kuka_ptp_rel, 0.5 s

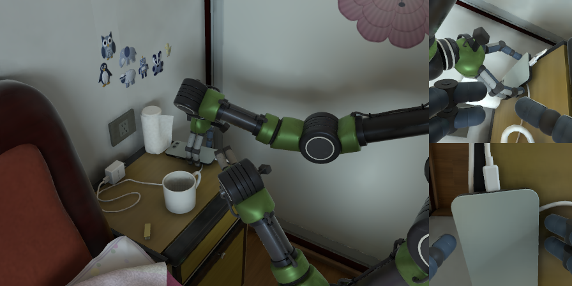R joints -18 61 47 -41 -109 -93, 752 -77 20, 4 2 -100, -13 99 2, 82, tips 0 -50 145, 12 48 146, -12 49 147. L joints -5 18 124 36 -112 -8, 602 30 111, 69 -69 -20, -34 -7 -94, 23, tips 0 21 130, 12 -19 131, -12 -19 131. Torso joints 151. Camera 128 825 827, 44 -69 -58, -84 -54 -1

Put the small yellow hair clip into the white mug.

R: PTP_REL {A1 0.01, A2 0.42, A3 0.22, A4 -0.14, A5 -0.48, A6 -0.46}
R: GRIP(82.2)
L: PTP_REL {A1 0.05, A2 0.85, A3 0.14, A4 0.28, A5 -0.82, A6 0.62}
L: GRIP(23.1)
SET_torso({t1 46.2})
